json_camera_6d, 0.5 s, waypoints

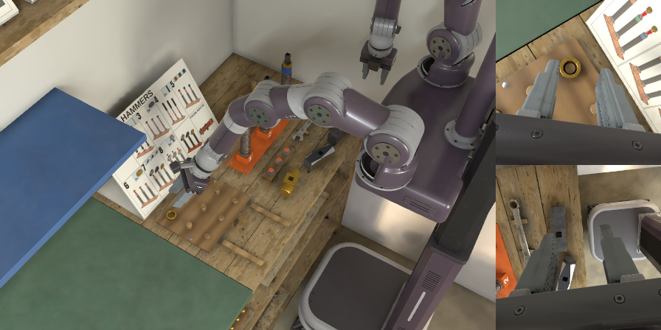R 390 -273 1741, 8 50 86, 89 36 -29, 46. L -209 92 1654, -57 63 53, -28 -75 60, 41. Base. Camera 1452, 1 -62 -79
{"right": {"position": [0.390, -0.273, 1.741], "rotation": [0.451, -0.788, 0.419, 0.889, 0.357, -0.287], "gripper": 0.046}, "left": {"position": [-0.209, 0.092, 1.654], "rotation": [-0.773, -0.192, -0.604, -0.278, -0.754, 0.596], "gripper": 0.041}, "base": [0.000, 0.000, 0.000]}

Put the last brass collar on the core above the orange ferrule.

{"right": {"position": [0.390, -0.273, 1.741], "rotation": [0.451, -0.788, 0.419, 0.889, 0.356, -0.288], "gripper": 0.046}, "left": {"position": [-0.234, 0.118, 1.656], "rotation": [-0.763, -0.180, -0.621, -0.303, -0.749, 0.589], "gripper": 0.041}, "base": [0.000, 0.000, 0.000]}
